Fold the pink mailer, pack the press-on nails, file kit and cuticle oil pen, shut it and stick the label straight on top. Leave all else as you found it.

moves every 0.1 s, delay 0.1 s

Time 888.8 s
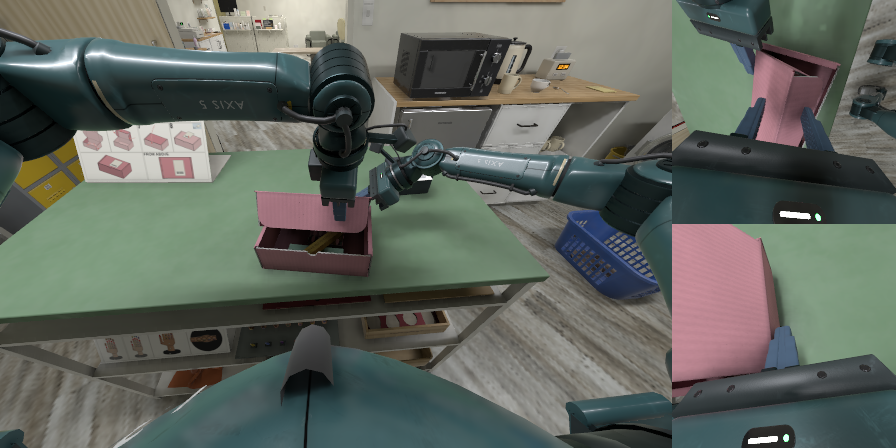C545 R505591361424564506508500600000e598542305 L500567334502594534493534406051e425513302 E495544

L500510500
L500512499
L500513498
R500501499500500500500 L500512499
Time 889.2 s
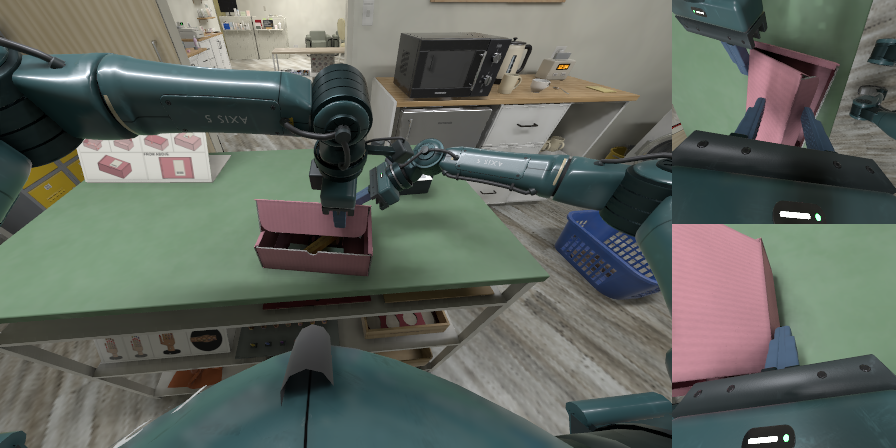C545 R505591361424564506508500600000e598542305 L500571332502594533493534406051e425515302 E495544

L500512499
L500513499
L500513498
L500512498
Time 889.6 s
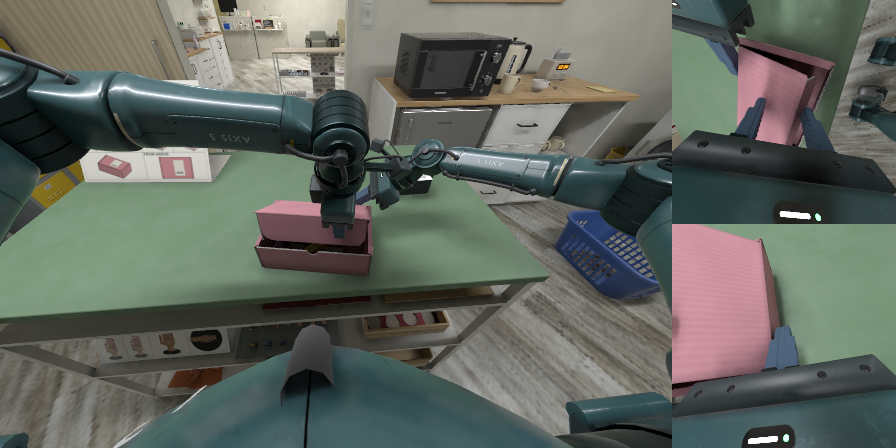C545 R505591361424564506508500600000e598542305 L500577330502594534493534406051e424518303 E495544

L500510498
L500507500500500500497
L500504501499501500508
L500502501499501500510
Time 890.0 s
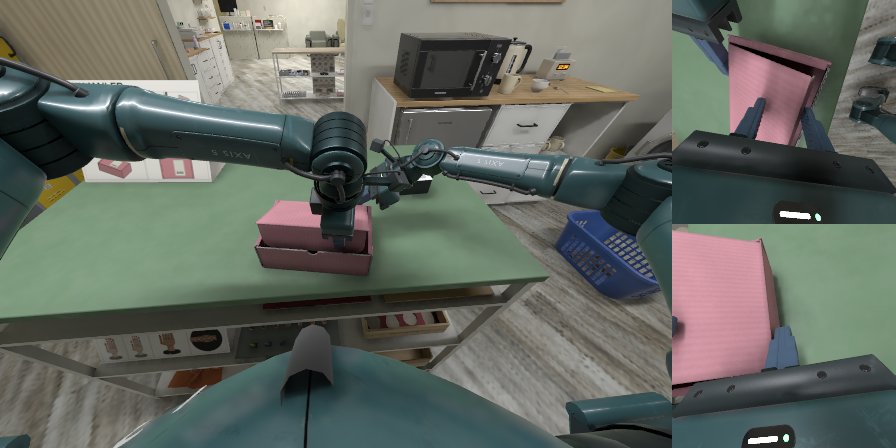C545 R505591361424564506508500600000e598542305 L500579329502594535493535406050e424519303 E495544

hold
L500500502500500500490
hold
hold
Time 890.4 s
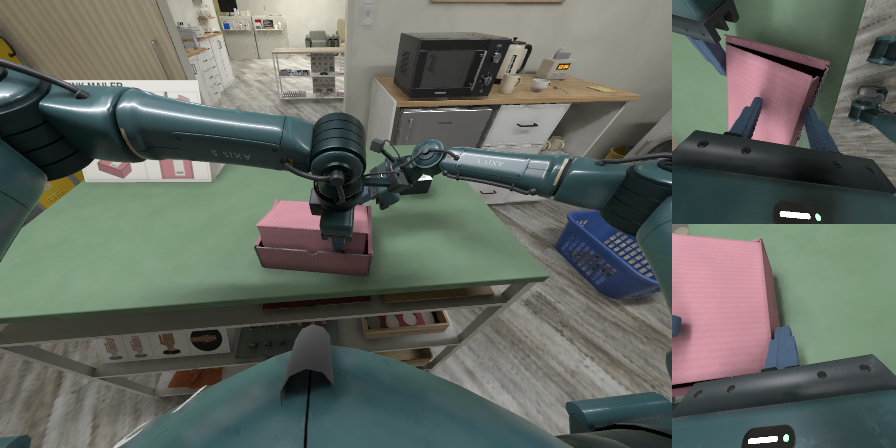C545 R505591361424564506508500600000e598542305 L500580329503594534492534406052e424519303 E495544

hold
L500503499495500500529
L500505495491500501500
L500507494493500501500
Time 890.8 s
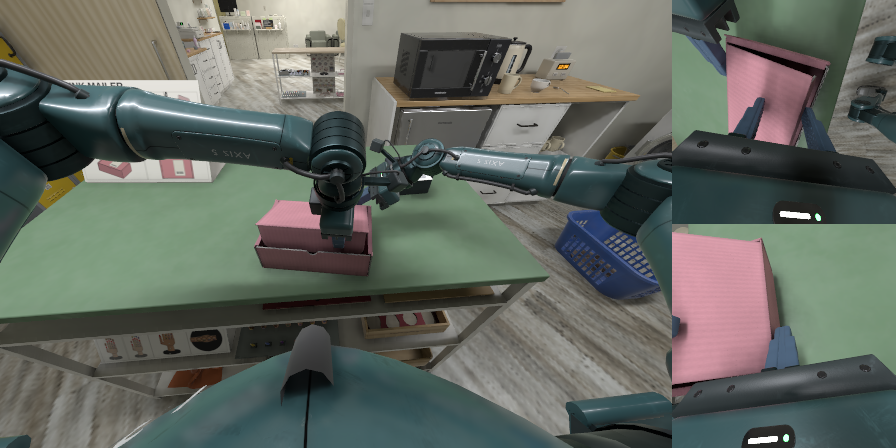C545 R505591361424564506508500600000e598542305 L499581329502596529492529405062e424520304 E495544

L500507493497500500500
L499506494
L499506494499500500500
L499507495498500500500
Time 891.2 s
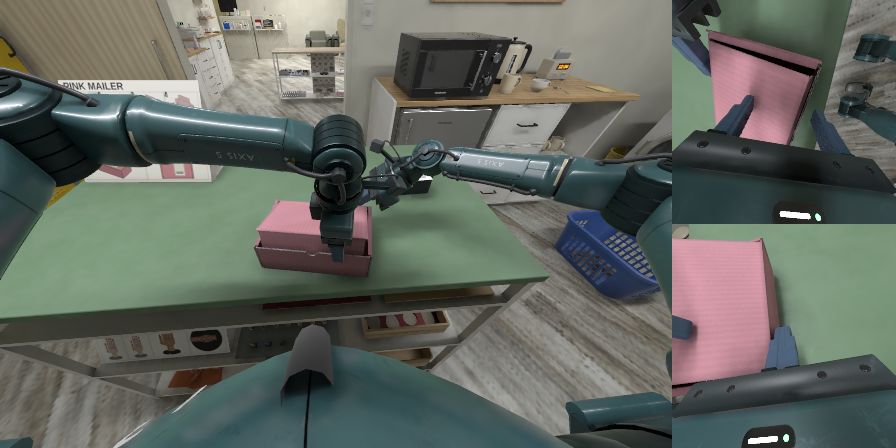C545 R505591361424564506508500600000e598542305 L499583326502597525492525404080e424521304 E495544

L500508498497500501500
L500510499497500501500
L500511499498500500500
L500510499
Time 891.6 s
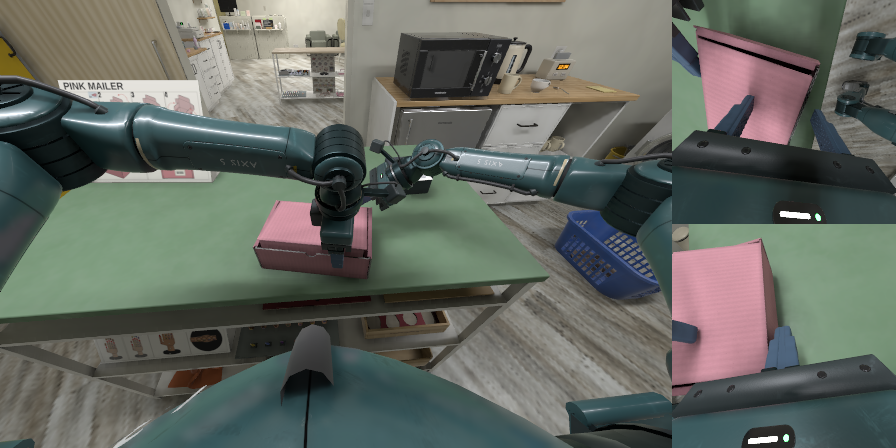C545 R505591361424564506508500600000e598542305 L499587325502598522492522403080e424523304 E495544

L500508500499500500500
L500507500
L500505500
L500504500
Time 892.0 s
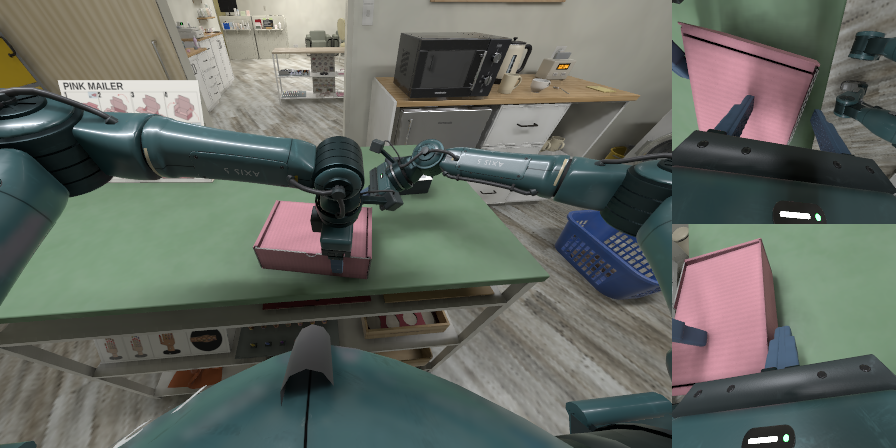C545 R505591361424564506508500600000e598542305 L499589325502598522492522403080e425525305 E495544

hold
hold
R515487507500503500500 L500506500
R531474512500507500500 L500508500
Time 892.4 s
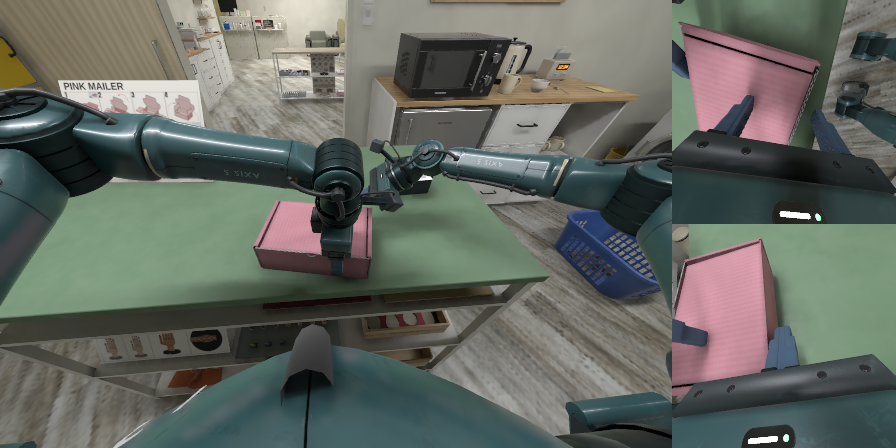C545 R507589362424564507510500600000e600541304 L499589325502597522492522403080e425525305 E495544

R539466507500510500500
R540466497500511500500 L500506500
R539466488499508498500 L500497500
R535467480499502496500 L498489500
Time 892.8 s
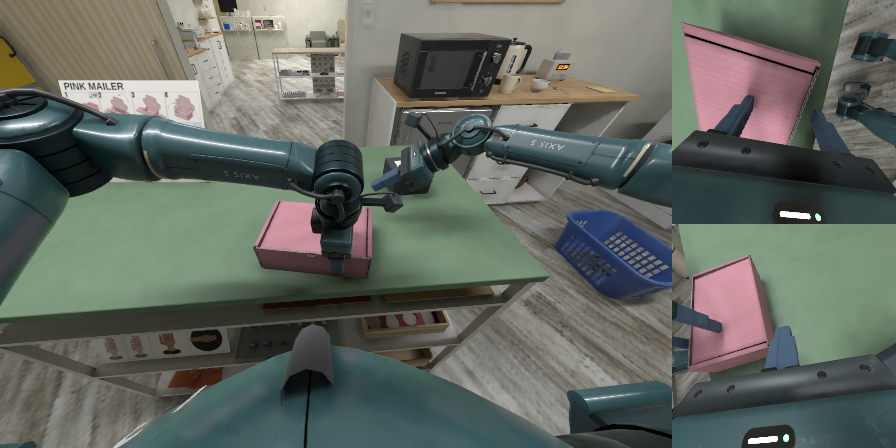C545 R526572360427566518524500597000e612533293 L499588325502598522492522403080e424524304 E495544

R531467471499496494500 L487489502
R528468464498491492500 L475495502e476495493
R527469462498489491500 L469500502e472497491
R526472464498489491500 L471499501
